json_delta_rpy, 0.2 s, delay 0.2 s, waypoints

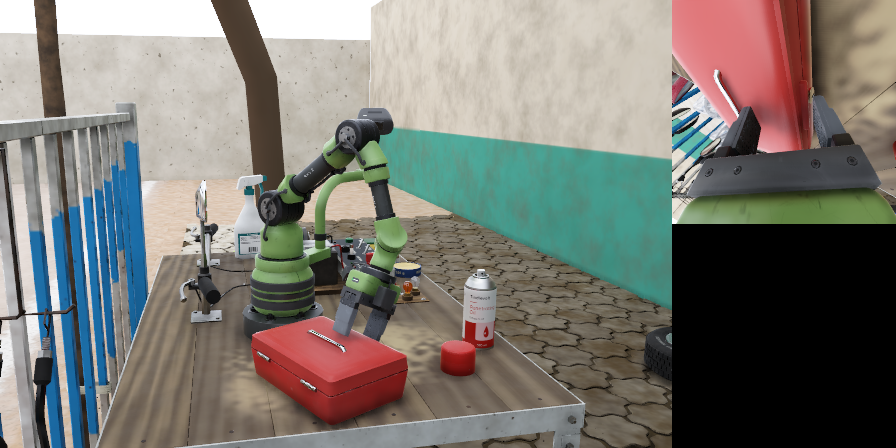R 258 -106 958, -15 -42 -90, 30 85 -44, 66. Camera 796 -982 1362, -54 82 -19, 83 55 0

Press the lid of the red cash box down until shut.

{"arm": {"position": {"x": 1.7, "y": 6.5, "z": -9.5}, "rotation": {"roll": 0.1, "pitch": -0.1, "yaw": 0.0}}}
